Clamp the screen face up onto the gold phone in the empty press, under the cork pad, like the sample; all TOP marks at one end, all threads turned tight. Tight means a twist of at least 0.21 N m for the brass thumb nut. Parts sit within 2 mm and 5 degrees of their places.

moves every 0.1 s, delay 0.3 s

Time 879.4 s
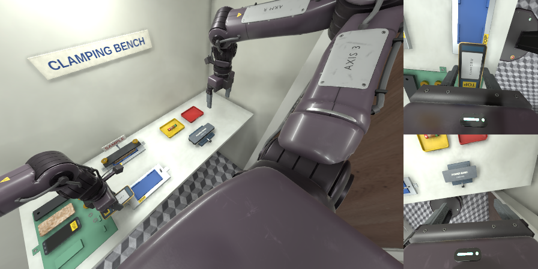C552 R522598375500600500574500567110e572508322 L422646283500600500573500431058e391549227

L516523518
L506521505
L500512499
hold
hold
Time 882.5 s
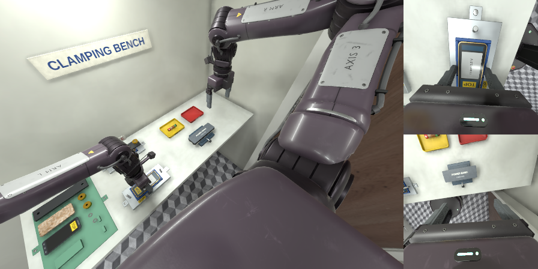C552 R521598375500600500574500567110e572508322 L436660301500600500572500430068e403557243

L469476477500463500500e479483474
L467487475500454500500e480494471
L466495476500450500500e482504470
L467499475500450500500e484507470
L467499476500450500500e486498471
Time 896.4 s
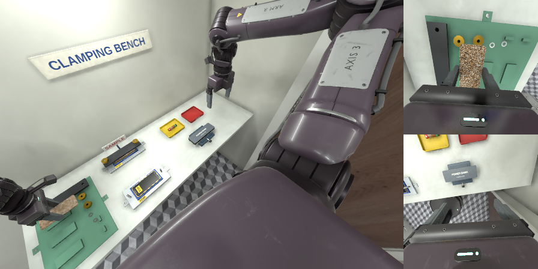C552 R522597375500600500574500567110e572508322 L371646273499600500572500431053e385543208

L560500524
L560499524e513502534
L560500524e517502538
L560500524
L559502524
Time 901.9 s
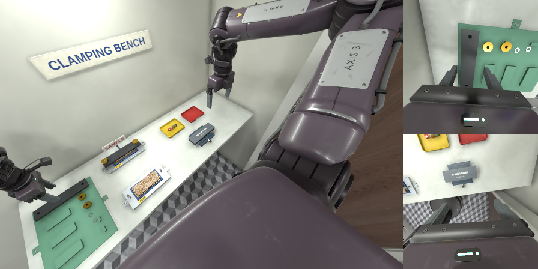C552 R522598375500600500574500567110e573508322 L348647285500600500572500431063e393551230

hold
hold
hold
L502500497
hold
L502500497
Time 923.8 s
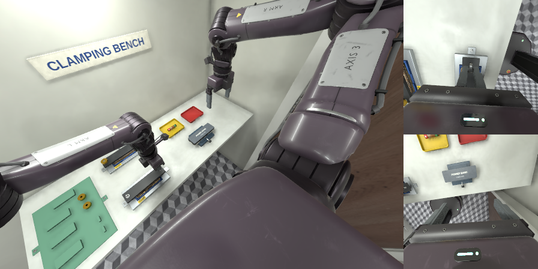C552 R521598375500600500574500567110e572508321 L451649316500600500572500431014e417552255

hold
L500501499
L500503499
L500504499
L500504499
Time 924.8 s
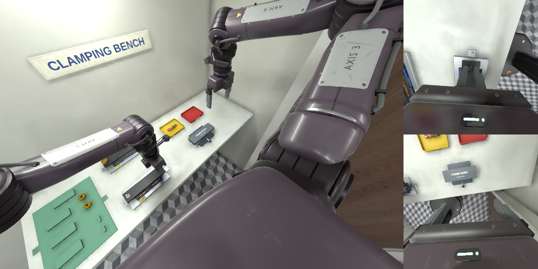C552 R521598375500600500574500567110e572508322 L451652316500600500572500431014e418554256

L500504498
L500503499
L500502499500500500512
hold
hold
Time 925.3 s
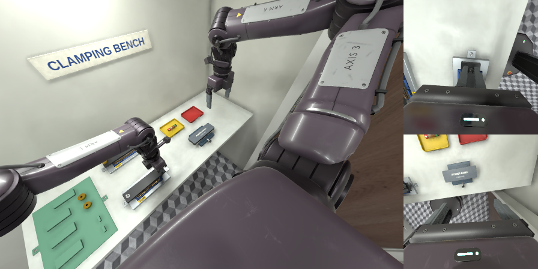C552 R521598375500600500574500567110e572508322 L451655316500600500572500431014e419555256

hold
hold
hold
hold
hold
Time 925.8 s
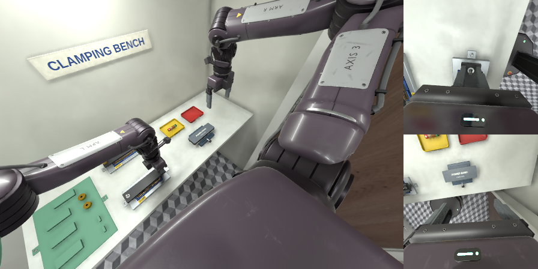C552 R521598375500600500574500567110e572508322 L451655316500600500572500431026e419555256

L499490498500500500516
L496481497500499500500
L482478489500491500500
L466481480500481500500e472485481
Re497500501 L455488476500468500500e468487475
L453495474500458500500e469498472
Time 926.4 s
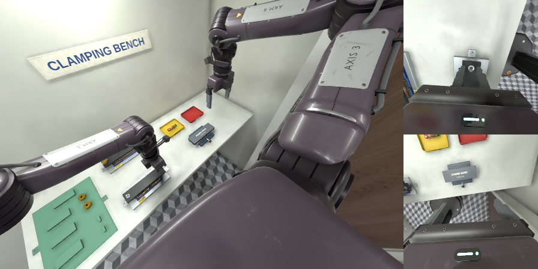C552 R521598375500600500574500567110e572508321 L450650315500600500573500432026e415552254

Re495500502 L453498473500454500500e471497471
L453499474500453500500e476497471
L453499474500452500500e475503468
L453499474500452500500e477507468
L452500474500452500500e482501470
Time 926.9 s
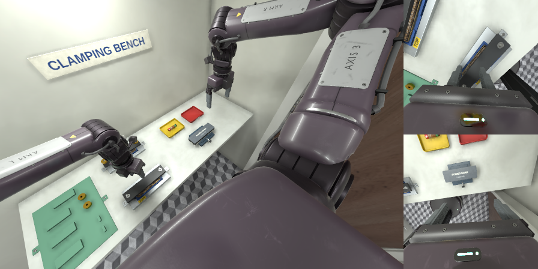C552 R521597375500600500574500567110e572508322 L426646303500600500600500496042e398548238

Re496499502 L452500473500452500500e486497472
L453500474500453500500e487500472
L453500475500454500500
L454502475500461500500
L457505476500471500500
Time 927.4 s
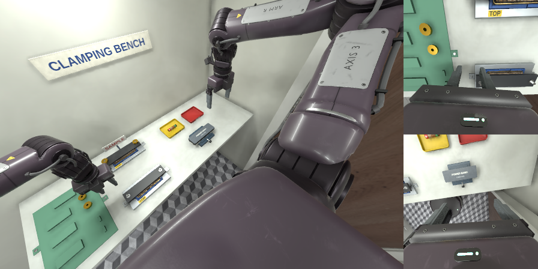C552 R522598375500600500574500567110e572508322 L399646289500600500564500577042e388549219

L470511483500485500500
L485513491500495501500
L496509496
L499502499
hold
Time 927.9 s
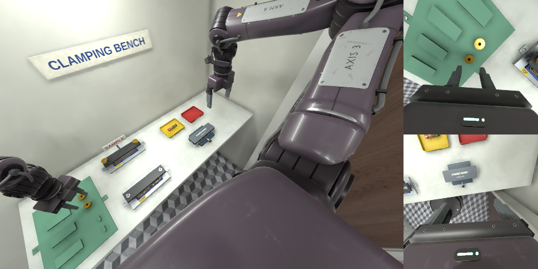C552 R522597375500600500574500567110e572508322 L379649279500600500516500599042e385552210

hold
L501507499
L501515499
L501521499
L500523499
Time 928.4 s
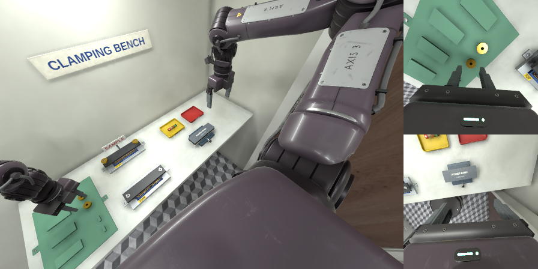C552 R522597375500600500574500567110e572508322 L378651278499600500515500599042e385553210

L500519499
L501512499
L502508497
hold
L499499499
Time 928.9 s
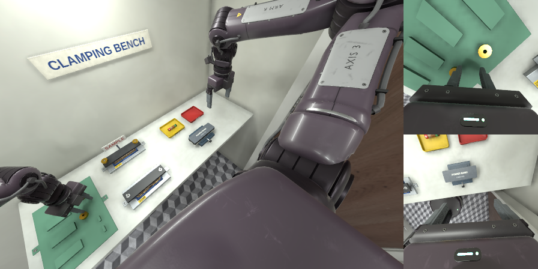C552 R522598375500600500574500567110e572508322 L378661279499600500516500599042e386558213

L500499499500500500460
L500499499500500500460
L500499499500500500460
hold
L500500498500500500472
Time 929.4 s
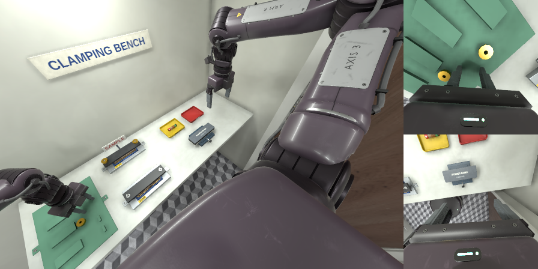C552 R522597375500600500574500567110e572508322 L378663278500600500516500599042e386559213

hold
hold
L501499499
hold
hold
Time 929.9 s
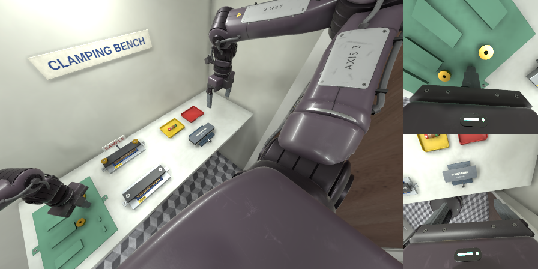C552 R522597375500600500574500567110e572508322 L378663278500600500516500599000e386559213

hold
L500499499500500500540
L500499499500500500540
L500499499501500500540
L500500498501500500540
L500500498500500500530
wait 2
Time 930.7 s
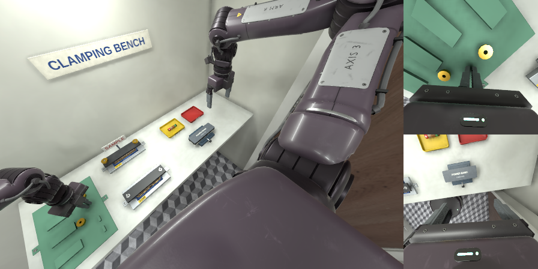C552 R522598375500600500574500567110e572508322 L378663278500600500516500599019e386559212

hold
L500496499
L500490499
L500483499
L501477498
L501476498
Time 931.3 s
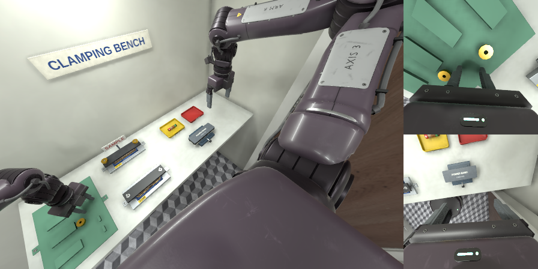C552 R522597375500600500574500567110e572508322 L378662278500600500516500599041e386558212

L500481498
L500488499e500493503
Le501496504
hold
hold
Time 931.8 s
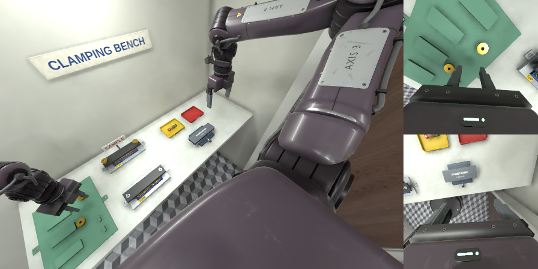C552 R522597375500600500574500567110e572508322 L378651278499600500515500599041e385553210

hold
L501499491
L502499482
L503499472
L504500466
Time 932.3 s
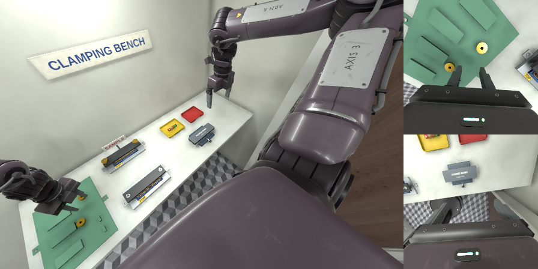C552 R522598375500600500574500567110e572508322 L378651278500600500516500599041e385552209

L504500469
L503499478
L501499489
hold
L501500499
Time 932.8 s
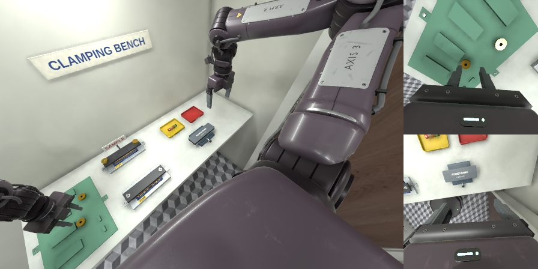C552 R522597375500600500574500567110e572508322 L380651264499600500516500599041e383552195

hold
L501501499
L500507499500505500500
L500514499500510500500
L500520499500512500500
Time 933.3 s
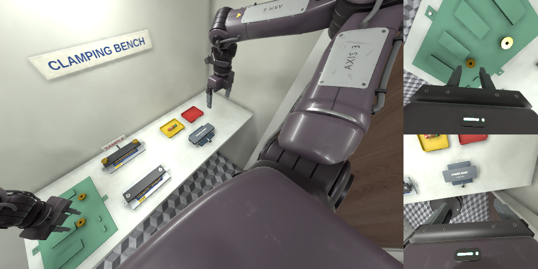C552 R522598375500600500574500567110e572508322 L380651262500600500516500599041e383552194

L501523499500510500500
L501519498500506500500e501505508
L500512498
L500505500
L500503499
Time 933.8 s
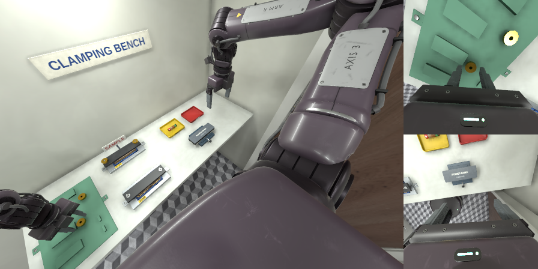C552 R522598375500600500574500567110e572508322 L380661262500600499531501595041e383555198

L500503499501500499460
L500503499501500499460
L500503499501500500460
hold
L502503503502500499472
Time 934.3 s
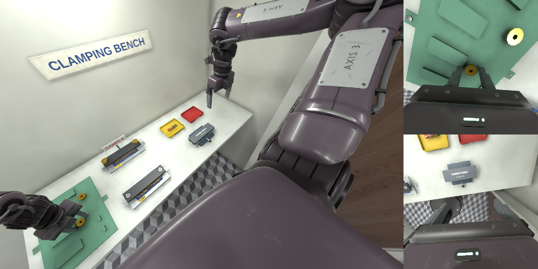C552 R521598375500600500574500567110e571508322 L380662262500600500533500595042e383556198

hold
hold
hold
hold
hold
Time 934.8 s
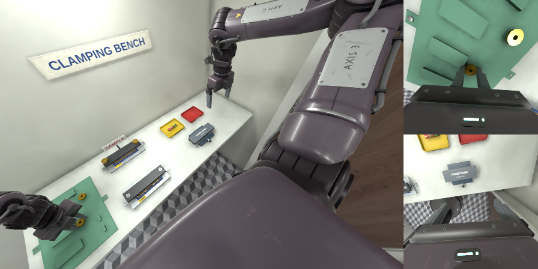C552 R521598375500600500574500567110e571508322 L379662262499600499532501595027e383556198

hold
L500500499500500500500
hold
hold
hold
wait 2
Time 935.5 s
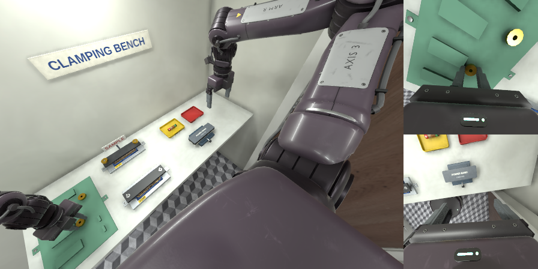C552 R522598375500600500574500567110e572508322 L380662262499600499532501595027e383555198

hold
hold
hold
L500499499500500500515
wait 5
L501498499
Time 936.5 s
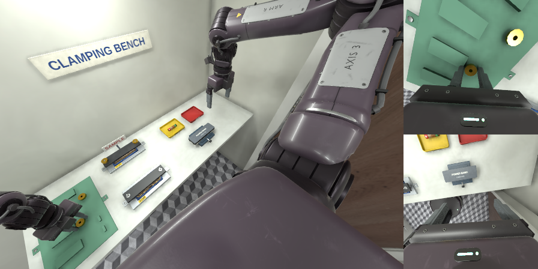C552 R522598375500600500574500567110e572508322 L380662262499600499532501595042e383555198

L502494499501500499500
L501487499
L501478499
L501476499
L500481499
L500488499
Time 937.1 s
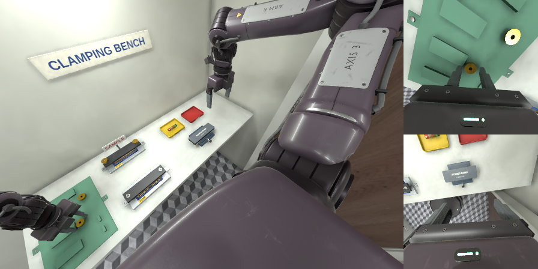C552 R522598375500600500574500567110e572508322 L380658262500600500532500595042e383553196

hold
hold
hold
L500503499500487500500
L500507499500473500500
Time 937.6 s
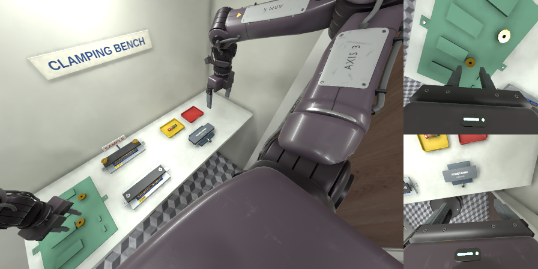C552 R522598375500600500574500567110e572508322 L380651262500600500532500595042e383551195

L500509498500466500500
L499508499500463500500
L499507498500462500500e500507504
L500508498500464500500e501507503
L500511499500472500500e501508504
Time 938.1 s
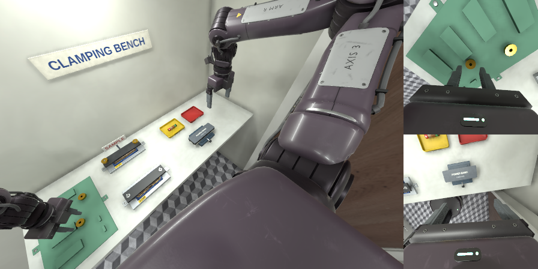C552 R522598375500600500574500567110e572508322 L380655262500600500485500599042e383555195

L500515499500481500500
L500515499500491500500
L500510499
L501506499
L501502499501500501460
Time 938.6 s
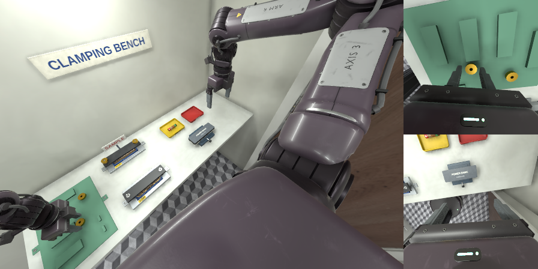C552 R522597375500600500574500567110e572508322 L379661262500600500443500582042e383559196

L500500499500500500460
L500500498500500500460
hold
hold
L501499499500500500471
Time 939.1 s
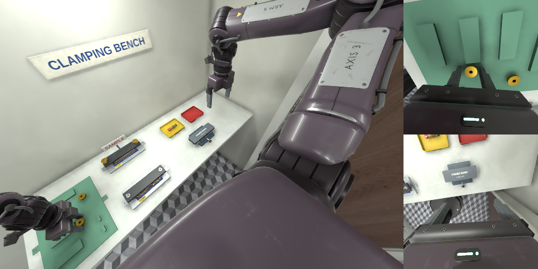C552 R522597375500600500574500567110e572508322 L379663262500600500443500582042e384560196

hold
hold
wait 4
L500492499
L501482500500499500500
L507471503500490500500
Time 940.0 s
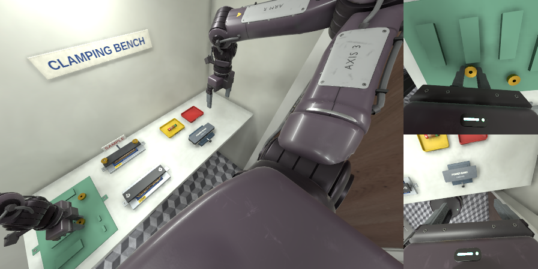C552 R522597375500600500574500567110e572508322 L380663262500600500443500582027e384560196

L515465507500479500500
L526469513500467500500
L536478519500458500500e501493521
L541488522500453499500e502486530
L542494523500452499500e504486536
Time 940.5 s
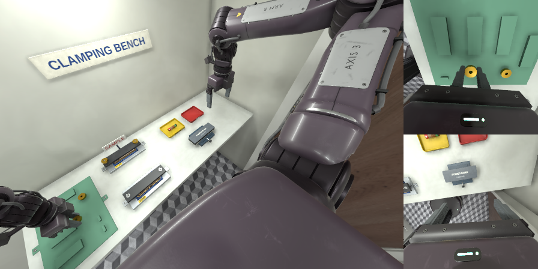C552 R522597375500600500574500567110e572508322 L384650265499600500426499568027e383556196

Re497500502 L543498522500452500500e507492537
L543499522500452500500e509496537
L542501522500455500500e511501535
L539502521501461499500
L529504515501474499500
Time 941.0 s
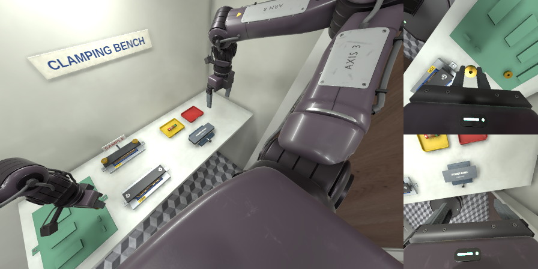C552 R522597375500600500574500567110e572508322 L406646277499600500401499487027e386551213

L517506508500488500500
L508505502
hold
hold
L500499499
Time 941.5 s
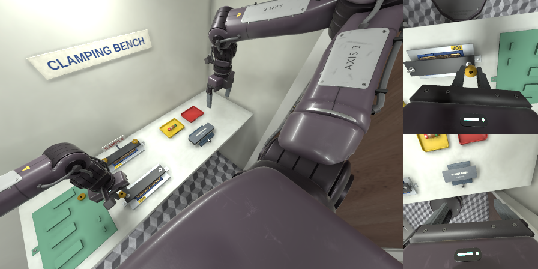C552 R521597375500600500574500567110e572508322 L422648286500600500419500441027e390555224

hold
L500501499500498500500
L500503498500497500500
L501504498
L500504498
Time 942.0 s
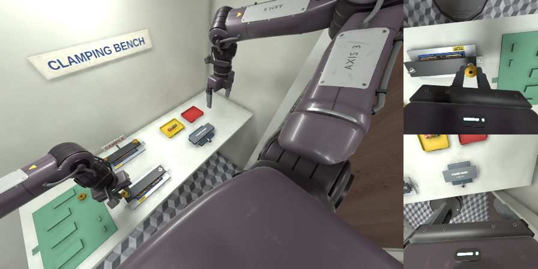C552 R521597375500600500574500567110e572508322 L422648286500600500419500441027e390555225

L500504498
L500504499
L500504499
L500504499
L500503499
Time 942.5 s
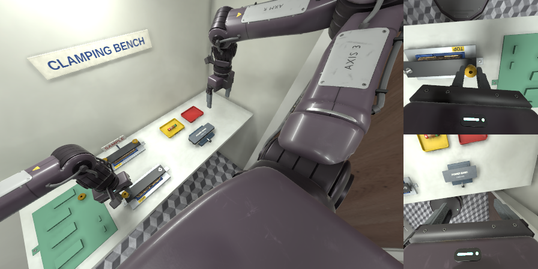C552 R521597375500600500574500567110e572508322 L422651286500600499421500439027e390556225

L500502499
hold
hold
hold
L500501499501524500500
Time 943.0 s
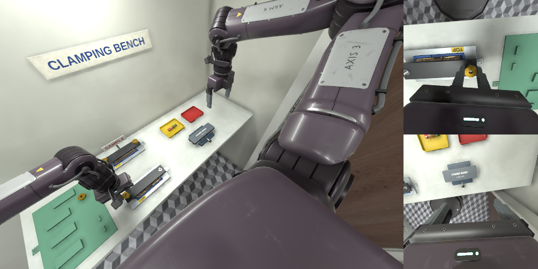C552 R521597375500600500574500567110e572508322 L422652286500600500421500439027e391557225

L500501499501549500500e501487504
L500501499500559500500
L500501499500560500500
L500501499500560500500
L500501499500560500500e503485507
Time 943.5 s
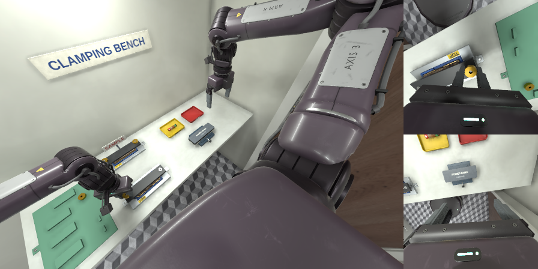C552 R521598375500600500574500567110e572508322 L422653286500600500400500493027e391553226

L500501499500560500500
L500501499500560500500e506484509
L500501499500560500500
L500501500500559500500
L500501500500559500500e508485510
